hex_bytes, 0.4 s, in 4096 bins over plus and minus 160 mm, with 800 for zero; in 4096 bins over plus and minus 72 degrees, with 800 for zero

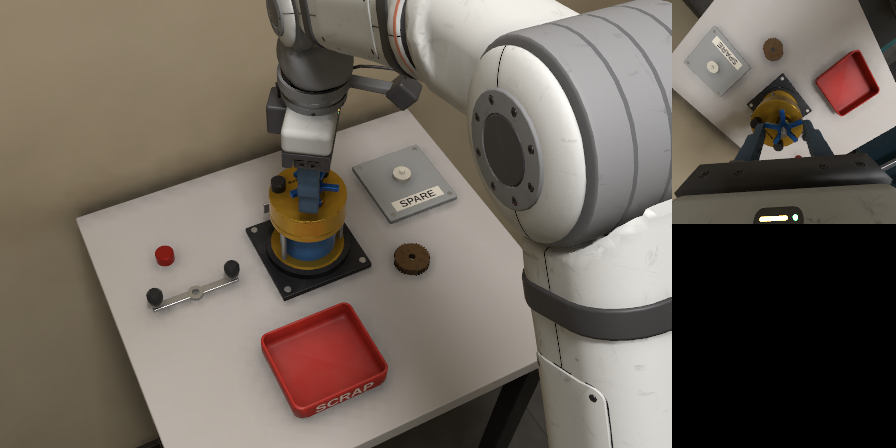R -6 625 579, 0 100 0, -12 0 -99, 54. Camera 763, 2 77 64, 100 -3 0

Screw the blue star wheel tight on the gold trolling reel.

8077F5802800801802602
